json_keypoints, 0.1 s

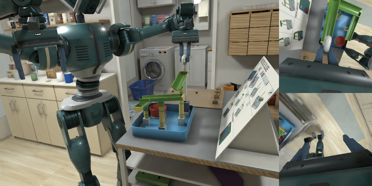R 369 -299 318, 0 0 -100, 0 -100 0, 110. L 455 258 273, 13 -23 -97, -87 -50 0, 15. Base. Camera 1027 -459 423, -75 59 -31, 64 77 -8
{"right": {"points": [368.4, -299.2, 438.5, 368.6, -234.2, 318.5, 368.4, -364.2, 318.5]}, "left": {"points": [439.5, 285.3, 388.5, 439.9, 249.3, 272.7, 470.2, 266.6, 272.7]}, "base": [0.0, 0.0, 0.000]}

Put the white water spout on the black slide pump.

{"right": {"points": [368.2, -299.2, 438.6, 368.4, -234.1, 318.7, 368.2, -364.1, 318.6]}, "left": {"points": [441.6, 282.5, 382.4, 448.4, 250.2, 266.6, 465.7, 260.1, 266.6]}, "base": [-0.1, 0.0, 0.000]}
